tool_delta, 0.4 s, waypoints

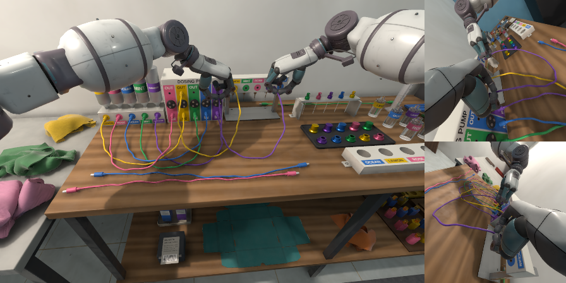R 233 300 667, -16 97 20, -99 -16 1, 0, tips 24 47 134, 27 68 135, 9 54 88. L 24 311 647, 11 97 23, -97 16 -21, 0, tips 24 -48 134, 28 -66 135, 9 -54 88. Base. Head -5 38. Camera 1250, 0 62 79, 100 0 0

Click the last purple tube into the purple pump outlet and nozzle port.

R488503516509504500500t500505498i500497498m500500500 L487497516491502496501t500496498i500503498m500500500 B500500500 E500500
